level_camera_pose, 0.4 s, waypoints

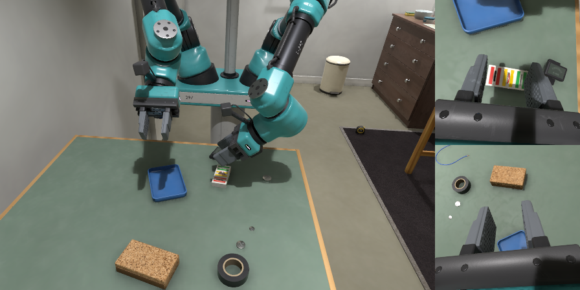R -130 332 548, -2 55 -83, -100 -1 2, 36. L 25 439 628, -74 66 13, 18 0 98, 50. Camera 537, 1 55 83, 100 -2 0
R467583387498555417400499502036 L506610407426566513518500598050

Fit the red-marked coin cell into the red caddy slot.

R467583387498554416400500503036 L505610407425565516522500598050
